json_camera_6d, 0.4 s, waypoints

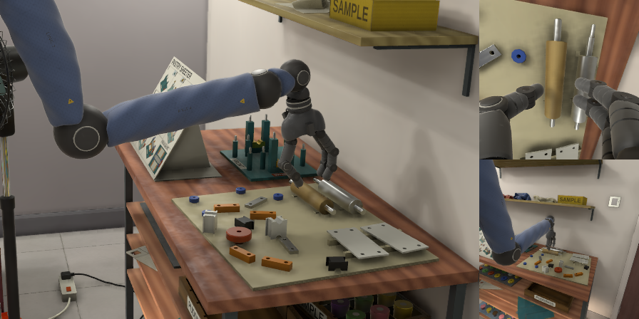R 179 39 1949, 19 90 39, 90 -31 30, 49, tips 0 -36 176, 15 35 178, -15 35 178. Base. Camera 1464, 4 -95 -30
{"arm": {"position": [0.179, 0.039, 1.949], "rotation": [-0.390, -0.292, 0.873, 0.902, -0.313, 0.298], "gripper": 0.049, "thumb": [0.000, -0.036, 0.176], "index": [0.015, 0.035, 0.178], "middle": [-0.015, 0.035, 0.178]}, "base": [0.000, 0.000, 0.000]}

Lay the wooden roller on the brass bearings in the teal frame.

{"arm": {"position": [0.179, 0.084, 1.964], "rotation": [-0.381, -0.289, 0.878, 0.904, -0.315, 0.289], "gripper": 0.049, "thumb": [0.000, -0.037, 0.176], "index": [0.015, 0.035, 0.178], "middle": [-0.015, 0.035, 0.178]}, "base": [0.000, 0.000, 0.000]}
